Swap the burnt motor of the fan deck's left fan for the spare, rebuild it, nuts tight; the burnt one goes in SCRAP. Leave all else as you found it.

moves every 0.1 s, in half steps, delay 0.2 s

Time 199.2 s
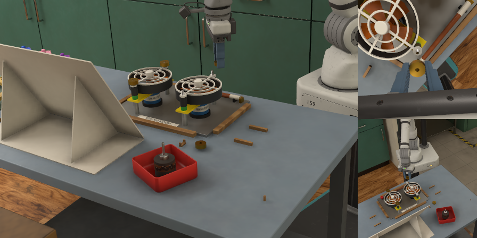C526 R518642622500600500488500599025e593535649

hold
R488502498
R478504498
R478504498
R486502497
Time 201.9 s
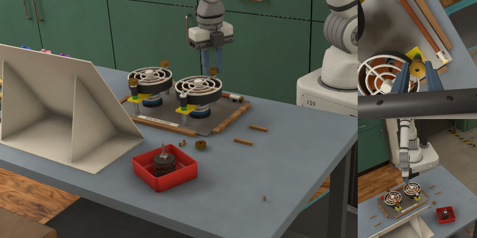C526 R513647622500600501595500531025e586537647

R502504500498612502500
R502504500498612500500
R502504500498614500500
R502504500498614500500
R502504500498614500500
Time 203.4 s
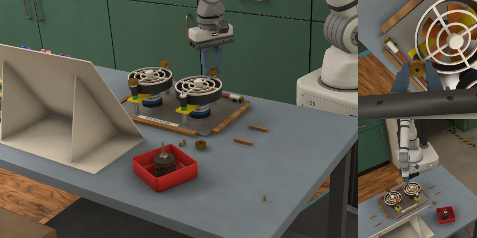C526 R513647622500600501402500478025e586537647

R502504498498614502500
R502504498498614502500
R502504498498606500500
R502504498498568500500
hold
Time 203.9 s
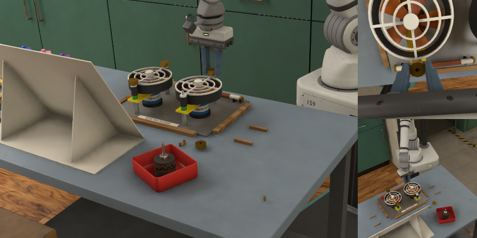C526 R513647622500600501425500567025e586537647

hold
hold
R500502498498500500510
R500500498498494500509
R500500500500454500500
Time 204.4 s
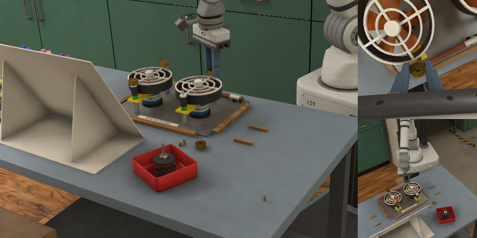C526 R513647622500600500448500585027e586537647

R502500500500412500500
R502500500500392500500
R500500500500388500500
R500498500500388500500
R500500500500388500500
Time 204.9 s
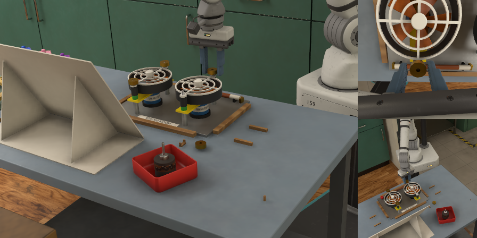C526 R514647622500600500407500537034e586537647

R500500500500388502500
R500500500500388500500
R500498500502388500500
R500500500502386500500
R500500500500386500500
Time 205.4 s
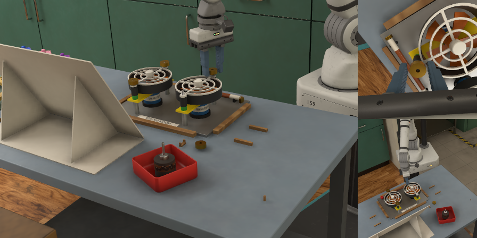C526 R513647622500600500428500431034e586537647

R500500500500388500500
R500500500502388500500
R500500500502388500500
R500500500500388500500
R500500502500388500500
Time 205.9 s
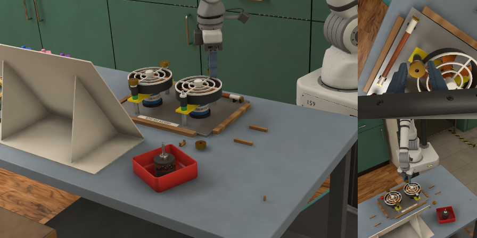C526 R514647621500600500524500403034e586537647

R500500500502388500500
R500500500502388500500
R500500500500388500500
R500498500500388500500
R500498500500388502500
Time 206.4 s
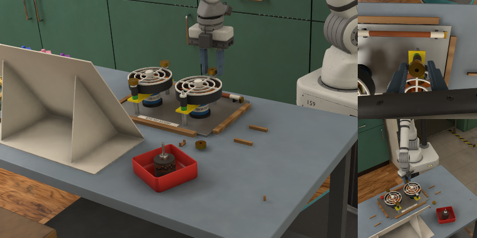C526 R513647622500600500596500472034e586537647

R500500500500388502500
R502500500502388500500
R500500500502388500500
R500500500502388500500
R500500502500394500500
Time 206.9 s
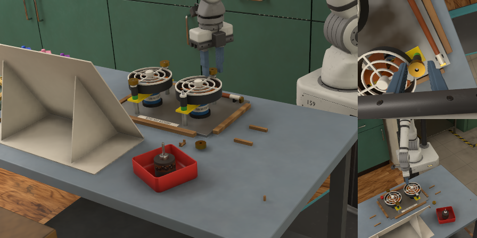C526 R514647621500600500572500569034e586537647

R500500500500434500500
R500500500500476500500
hold
R500500500500500500466
hold
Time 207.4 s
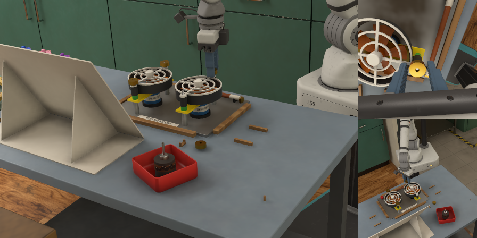C526 R514647622500600500529500596034e586537647

hold
hold
R500498500500508500500
R500498500500546500500
R500498500500588500500
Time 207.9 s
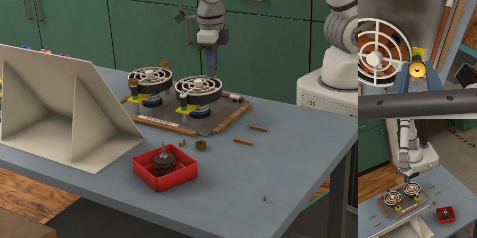C526 R513647622500600500531500595025e586537647

R500500500498608500500
R500500500498612500500
R500500500498614500500
R502500500498614500500
R502500500498612500500
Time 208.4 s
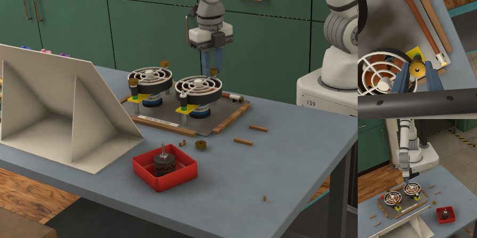C526 R513647622500600500595500530025e586537647

R502500500498612500500
R502500500498612500500
R502500500498612500500
R502500500498612500500
R502500500498612500500
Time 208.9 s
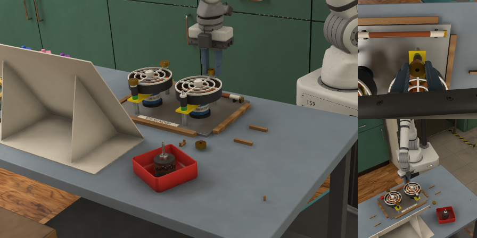C526 R513647622500600500574500433025e586537647

R502500500498614500500
R502500500498614500500
R504500501498612500500
R502500498498612502500
R502500498498612502500
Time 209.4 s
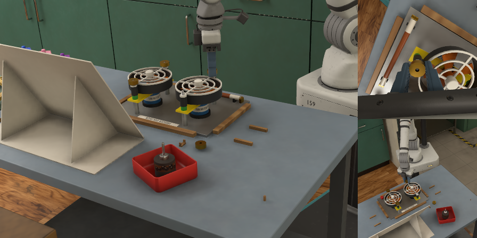C526 R513647622500600501479501402025e586537647

R502500498498612500500
R502500498498612500500
R502500498496612501500
R502500498496612501500
R502500498498614502500
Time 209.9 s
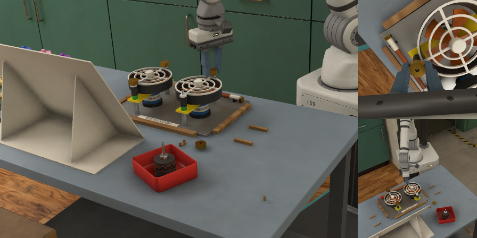C526 R513647622500600501405501469025e586537647

R502500498498614500500
R502500498498612502500
R500500498498612502500
R500500498498606500500
R500500498498566500500
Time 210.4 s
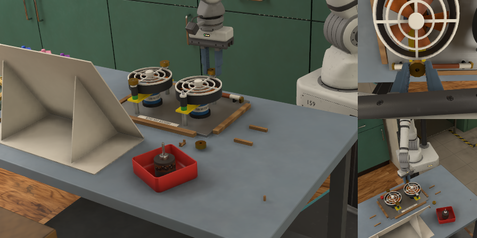C526 R513647622500600500419500559025e586537647

R500500498498524500500
hold
hold
R500500498498500500510
R500500498498500500509
hold
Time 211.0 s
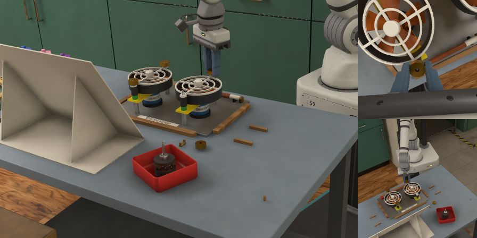C526 R513647622500600501449500586025e586537647

hold
R500500502500492500500
R500500502500452500500
R500500500500412500500
R500498500500392500500
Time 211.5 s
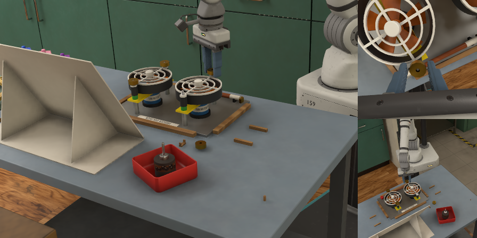C526 R513648622500600500443500582034e586537647

R500498500500388502500
R500500500500388502500
R502500500502388500500
R500500500502388500500
R500500500502388500500
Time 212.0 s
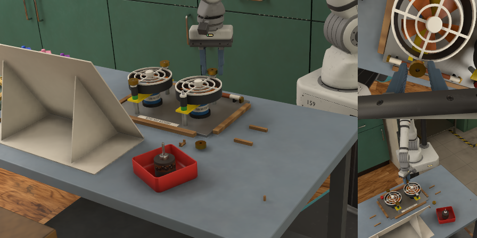C526 R513647622500600499400500507034e586537647

R500500500500388500500
R500500500500386500500
R500500500502386500500
R500500500502388500500
R500500500500388500500
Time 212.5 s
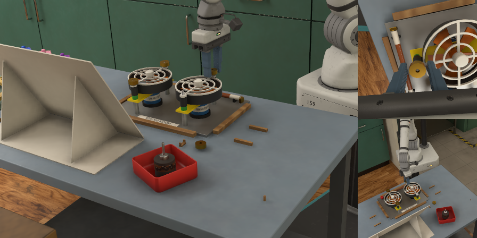C526 R513647622500600500453500412034e586537647

R500500500500388500500
R502498500502388500500
R502498500502388500500
R500500500502388500500
R500500500500388500500
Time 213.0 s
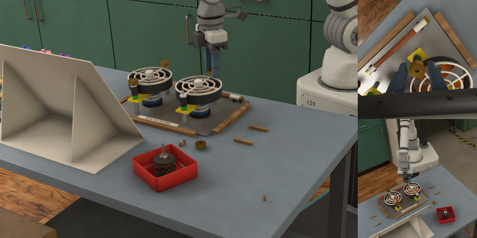C526 R514647622500600500553500415034e586537647

R500500500500388500500
R500500500500388500500
R500500500502388500500
R500500500502388502500
R500498500500388502500
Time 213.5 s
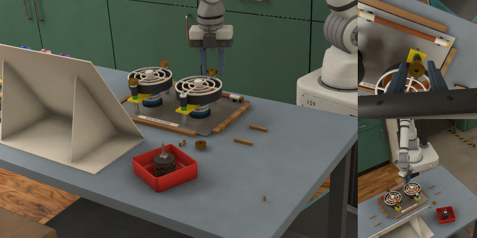C526 R514648622500600500600500503034e586537647

R500498500500388500500
R500500500502388500500
R500500500502394500500
R500500500500434500500
R500500500500476500500
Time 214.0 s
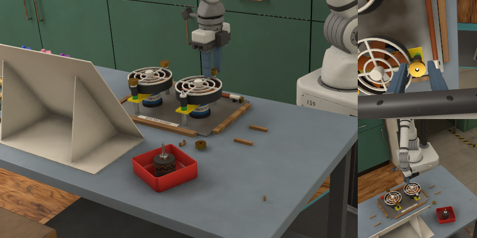C526 R514647622500600500556500583034e586537647

hold
R500500500500500500466
hold
hold
hold
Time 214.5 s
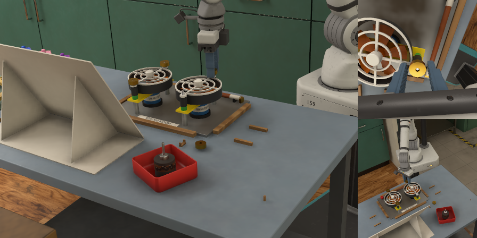C526 R513648622500600500529500596034e586537647

hold
hold
R500498500500508500500
R500498500500546500500
R500498500500588500500
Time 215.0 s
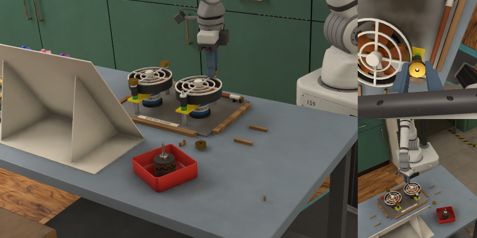C526 R513648622500600500530500595025e586537647

R500500500498608500500
R500500500498612500500
R500500500498612500500
R502500500498612500500
R502500500498614500500
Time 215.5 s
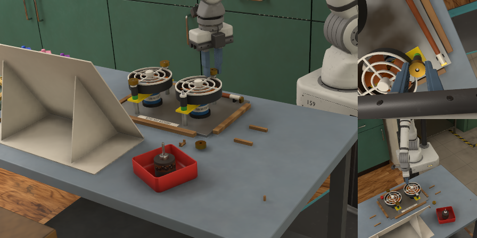C526 R513648622500600500591500540025e586537647

R502500500498614500500
R502500500498612500500
R502500500498612502500
R502500500498612502500
R502500500498612500500
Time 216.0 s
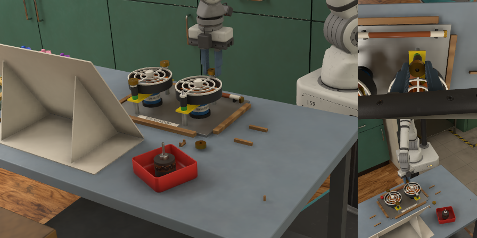C526 R513648622500600500574500433025e586537647

R504500501498612500500
R504500501498614500500
R504500501498614500500
R504500499498612500500
R504500499496612499500
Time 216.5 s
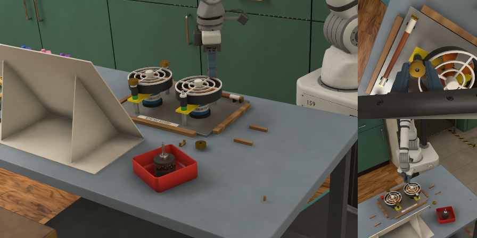C526 R513648622500600501489501401025e586537647

R502500498496612499500
R502500498498612502500
R502500498498612502500
R502500498498612502500
R502500498498614502500
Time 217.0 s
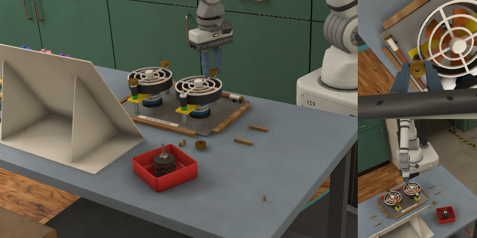C526 R513648622500600501409501459025e586537647

R502500498498614502500
R502500498498612502500
R500500498498612502500
R500500498498604502500
R500500498498566502500
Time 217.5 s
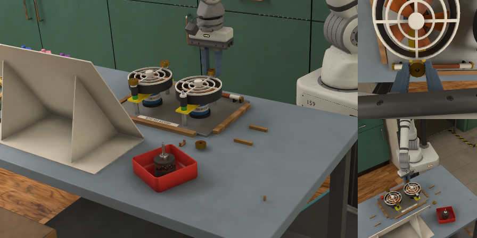C526 R513648622501600501426500567025e586537647

hold
hold
hold
R500500498500502500510
R500500498500502500509
hold
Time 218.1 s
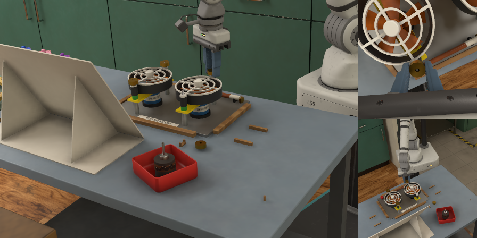C526 R513648622500600500448500585025e586537647

hold
R500500502500474500500
R500500502500430500500
R500500500500398500500
R500498500500388500500
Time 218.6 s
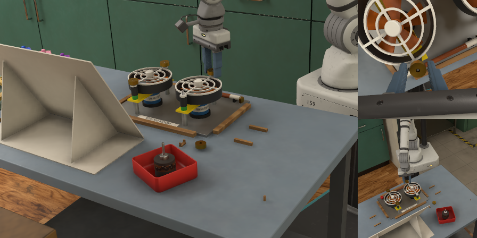C526 R513648622500600500437500578034e586537647

R500498500500388500500
R500500500500388500500
R500500500500388500500
R500500500500388500500
R500500500500388502500
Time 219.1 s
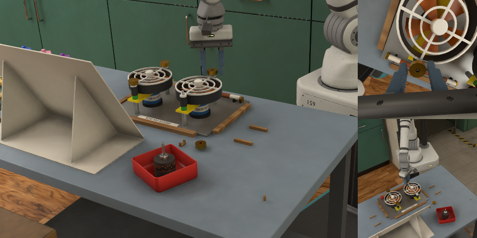C526 R513648622500600500401500486034e586537647

R500500500502388502500
R502500500502388500500
R500500500502388500500
R500500500500388500500
R500498500500388500500
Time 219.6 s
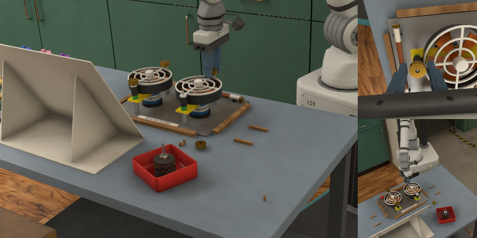C526 R514648622500600500463500407034e586537647

R500498500502388500500
R500500500502388500500
R500500500502388500500
R500500500500388500500
R500500500500386500500
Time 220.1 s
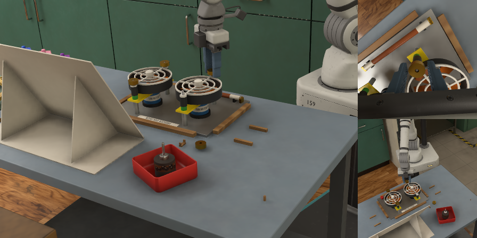C526 R514648622500600500561500421034e586537647

R500500500502386500500
R500500500502388500500
R500500500500388500500
R500500502500388500500
R500498500502388502500
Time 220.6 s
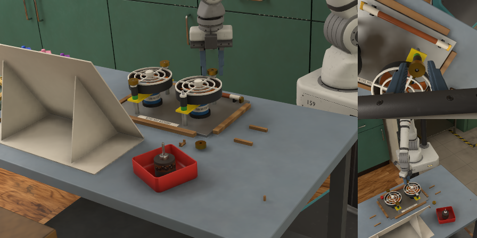C526 R513648621500600500599500514034e586537647

R502498500502388502500
R502500500500388500500
R500500500500412500500
R498500500500458500500
R500500500500490500500
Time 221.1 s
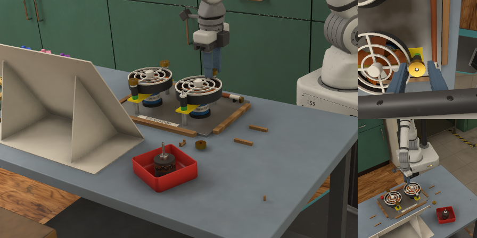C526 R514648622500600500547500588034e586537647

hold
R500500500500500500466
hold
hold
hold
hold
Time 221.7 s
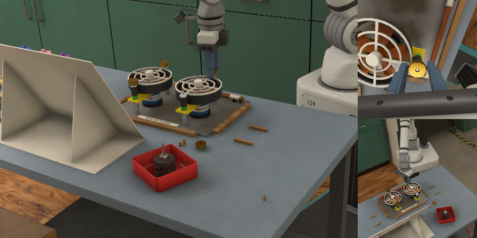C526 R513648622500600500529500596034e586537647

hold
R500500500500526500500
R500500500500570500500
R500500500500600500500
R500500500498610500500
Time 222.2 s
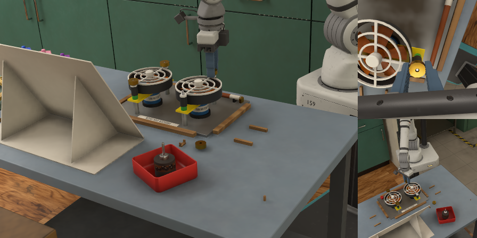C526 R513648622500600500543500590025e586537647

R500500500498612500500
R502500500498612500500
R502500500498612500500
R502500500498614500500
R502500500498614500500
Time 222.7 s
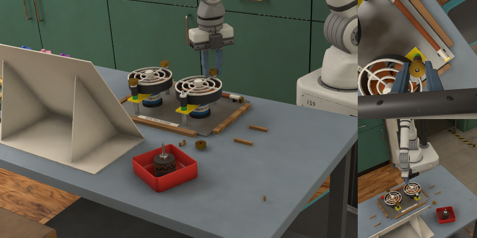C526 R513648622500600500598500521025e586537647

R502500500498612500500
R502500500498612500500
R502500500498612500500
R502500500498612502500
R502500500498612502500
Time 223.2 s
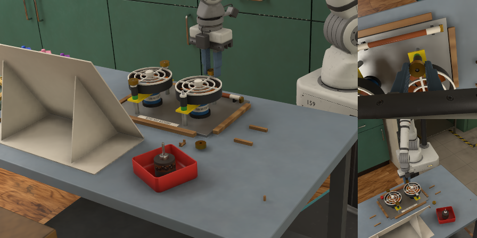C526 R513648622500600501559500419025e586537646

R502500500498614500500
R502500500498614500500
R502500498498612500500
R502500498496612499500
R502500498496612501500
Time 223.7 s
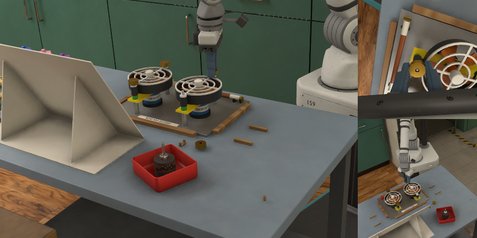C526 R513648622500600501459501409025e586537646

R502500498498612502500
R502500498498612502500
R502500498498614502500
R502500498498614502500
R502500498498612502500
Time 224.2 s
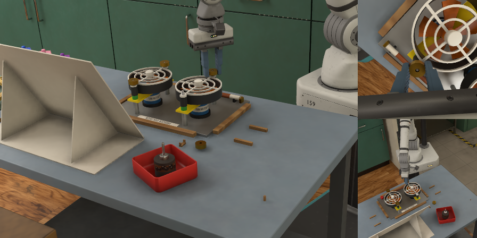C526 R513648622500600501401501489025e586537647

R502500498498612502500
R500500498498612502500
R500500498498588502500
R500500498498544500500
hold
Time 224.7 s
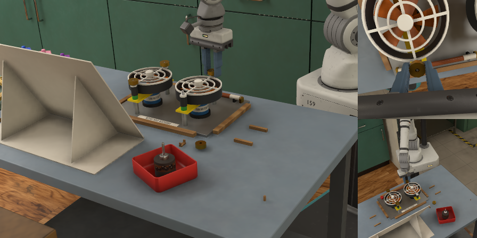C526 R513648622500600500439500580025e586537647

hold
R500500498500500500510
R500500498500500500509
hold
hold
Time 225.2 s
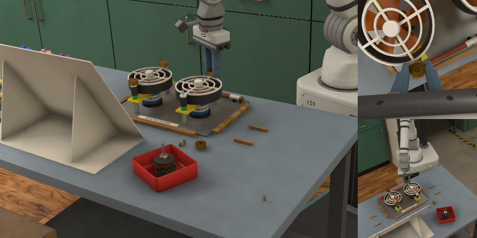C526 R513648622500600501449500586025e586537647

R500500502498492500500
R500500502500456500500
R500500500500418500500
R500500498500398500500
R500500500500394500500
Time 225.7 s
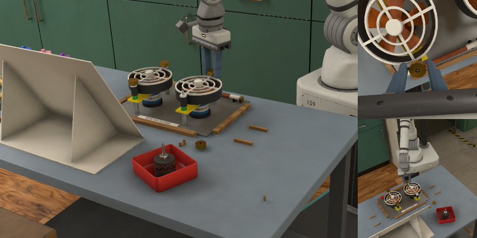C526 R513648622500600500437500578034e586537647

R500498500502394502500
R500498500502396502500
R499498496500394500500
R500502500500394498500
R500500502500394500500
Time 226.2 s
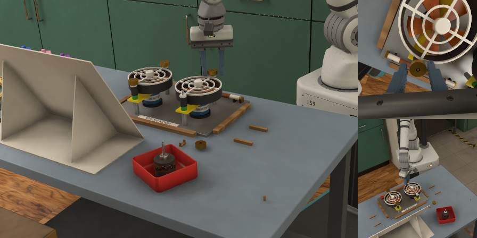C526 R514648622499600500400499493034e586537647

R500500500500396500500
R500500500500396500500
R500500500500394500500
R500498500502394500500
R500498500502394502500
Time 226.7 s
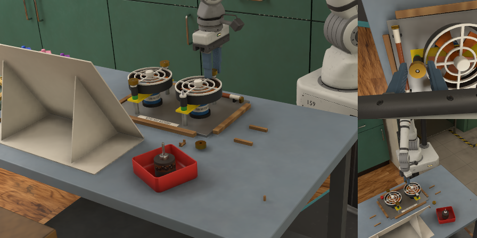C526 R513648622500600500459500409034e586537647

R500500500500394500500
R502500500500396500500
R500500500502396500500
R500500500502394500500
R500500500500394500500
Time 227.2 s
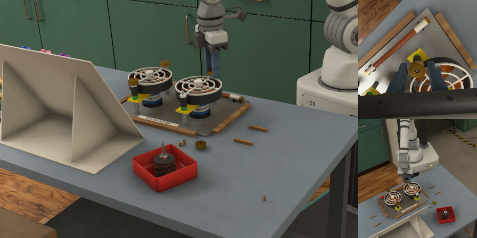C526 R514648622500600500553500415034e586537647

R500500500500396500500
R500500500502396500500
R500500500502394500500
R500500500500394500500
R500498500500402500500
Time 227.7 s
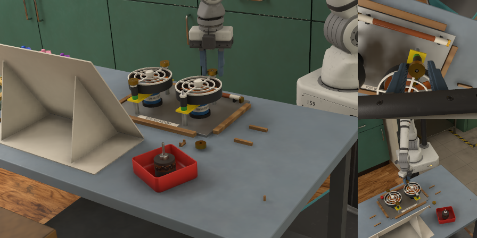C526 R513648622500600500600500497034e586537647

R500500500500438502500
R500500500
R502500500500496500500
R500500500500500500466
hold
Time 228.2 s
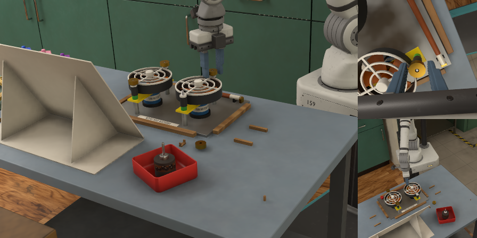C526 R514648622500600500586500552034e586537647

hold
hold
hold
hold
R502498500500508500500
